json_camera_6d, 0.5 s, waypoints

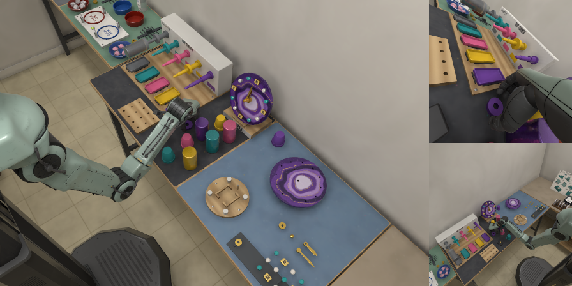R -121 -93 1491, -1 57 82, 22 -80 56, 59, tips 20 17 149, 31 95 150, 8 95 150, -13 48 80. Base. Camera 1210, 1 -57 -82
{"arm": {"position": [-0.121, -0.093, 1.491], "rotation": [-0.975, -0.190, 0.117, 0.223, -0.801, 0.555], "gripper": 0.059, "thumb": [0.020, 0.017, 0.149], "index": [0.031, 0.095, 0.150], "middle": [0.008, 0.095, 0.150], "ring": [-0.013, 0.048, 0.080]}, "base": [0.000, 0.000, 0.000]}

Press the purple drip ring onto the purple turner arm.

{"arm": {"position": [-0.122, -0.083, 1.506], "rotation": [-0.975, -0.188, 0.116, 0.221, -0.802, 0.555], "gripper": 0.056, "thumb": [0.020, 0.019, 0.149], "index": [0.031, 0.093, 0.150], "middle": [0.008, 0.093, 0.150], "ring": [-0.013, 0.048, 0.080]}, "base": [0.001, 0.000, -0.001]}
